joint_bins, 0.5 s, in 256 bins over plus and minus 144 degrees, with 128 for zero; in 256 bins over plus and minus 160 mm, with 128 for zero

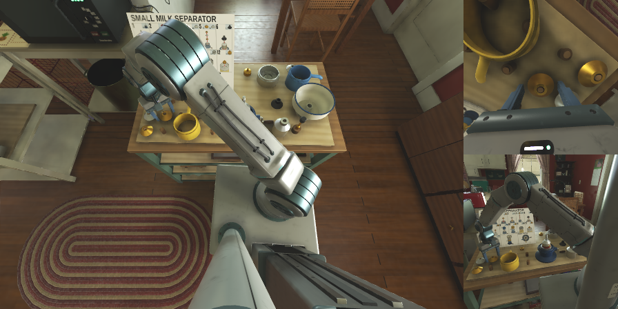R joints -59 48 -8 84 7 49 10, 407 481 45, 1 -1 -100, -64 77 -1, 69. Torso joints 453. Base. Head 3 69. Camera -21 153 678, 36 2 -93, 5 -100 0

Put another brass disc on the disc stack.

128 129 128 128 128 128 128 160 128 128 128 128 128 128
